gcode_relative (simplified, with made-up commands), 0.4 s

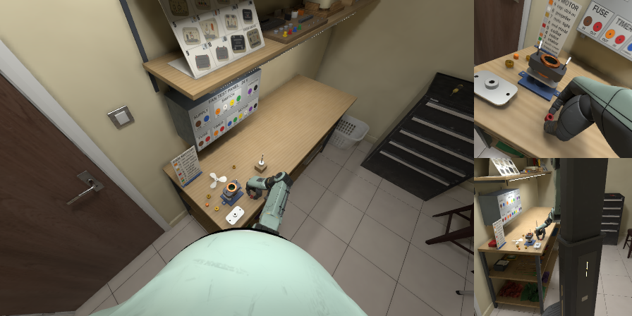R 586 -39 21, -14 10 -98, 61 80 0, 7, tips 20 37 148, 21 73 151, 8 54 76, -13 51 68. Base. Head 5 52. Camera 105 6 978, 61 5 -79, 9 -100 0

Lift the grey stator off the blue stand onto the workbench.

G91 G1 X4.7 Y0.7 Z26.7 A0.0 B-0.3 C0.0 S27.7
M100 (thumb) -0.1 -13.7 0.0
M100 (index) -1.2 14.2 -1.1
M100 (middle) 0.1 -0.8 9.4
M100 (ring) 0.0 -3.0 9.5
